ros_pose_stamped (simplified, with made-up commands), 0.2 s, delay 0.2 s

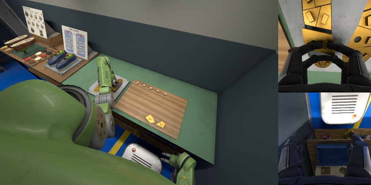R 189 -187 686, 0 0 -100, 0 100 0, 126, tips 18 -74 147, 18 74 147, -18 74 147, -18 -74 147. L 494 508 861, 5 -5 -100, 4 100 -5, 6, tips 19 12 130, 18 -11 131, -18 -5 129, -18 5 129. Base. Head 27 54. Camera 97 35 1535, 52 26 -82, 46 -89 0
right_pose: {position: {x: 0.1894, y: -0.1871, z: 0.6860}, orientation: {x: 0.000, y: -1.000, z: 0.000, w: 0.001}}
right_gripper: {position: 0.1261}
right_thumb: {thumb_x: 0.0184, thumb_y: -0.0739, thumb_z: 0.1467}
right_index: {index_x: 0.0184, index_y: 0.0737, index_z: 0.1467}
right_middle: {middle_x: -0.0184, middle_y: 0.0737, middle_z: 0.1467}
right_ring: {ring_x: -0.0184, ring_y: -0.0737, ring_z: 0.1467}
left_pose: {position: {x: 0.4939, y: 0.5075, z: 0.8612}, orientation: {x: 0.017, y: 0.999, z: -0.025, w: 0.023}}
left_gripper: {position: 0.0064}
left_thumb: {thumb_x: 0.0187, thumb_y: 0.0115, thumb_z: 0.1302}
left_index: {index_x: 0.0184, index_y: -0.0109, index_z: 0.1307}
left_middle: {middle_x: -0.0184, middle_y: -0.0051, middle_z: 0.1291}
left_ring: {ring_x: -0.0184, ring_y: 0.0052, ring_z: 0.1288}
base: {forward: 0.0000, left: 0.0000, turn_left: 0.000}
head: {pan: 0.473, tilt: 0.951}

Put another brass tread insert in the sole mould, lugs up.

right_pose: {position: {x: 0.1893, y: -0.1870, z: 0.6860}, orientation: {x: 0.000, y: -1.000, z: 0.000, w: 0.000}}
right_index: {index_x: 0.0184, index_y: 0.0736, index_z: 0.1467}
right_middle: {middle_x: -0.0184, middle_y: 0.0736, middle_z: 0.1467}
right_ring: {ring_x: -0.0184, ring_y: -0.0736, ring_z: 0.1467}
left_pose: {position: {x: 0.4943, y: 0.5066, z: 0.8494}, orientation: {x: 0.017, y: 0.999, z: -0.025, w: 0.022}}
left_gripper: {position: 0.0000}
left_thumb: {thumb_x: 0.0186, thumb_y: -0.0020, thumb_z: 0.1212}
left_index: {index_x: 0.0184, index_y: 0.0109, index_z: 0.1152}
left_middle: {middle_x: -0.0184, middle_y: 0.0140, middle_z: 0.1151}
left_ring: {ring_x: -0.0184, ring_y: -0.0136, ring_z: 0.1158}
base: {forward: 0.0000, left: -0.0001, turn_left: 0.000}
